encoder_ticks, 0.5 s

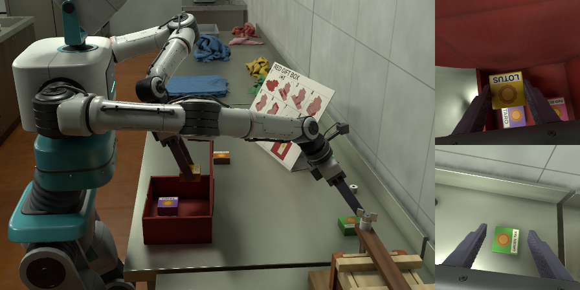R joints 90 15 -114 47 -98 44 -136, 762 -183 85, 57 -1 -82, -3 -100 0, 76. L joints 106 4 -105 123 76 -79 117, 341 -29 126, 37 -3 -93, -8 -100 0, 57. Torso joints 364. Base. Camera 283 -1289 750, 10 91 -40, 99 -11 -1
3075,2220,748,2585,937,2554,504,76,3251,2090,852,3443,2907,1151,3378,57,364,0,0,2048

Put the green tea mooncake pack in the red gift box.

3016,2196,750,2521,936,2511,476,76,3188,2070,782,3423,2817,1177,3406,54,364,0,0,2048
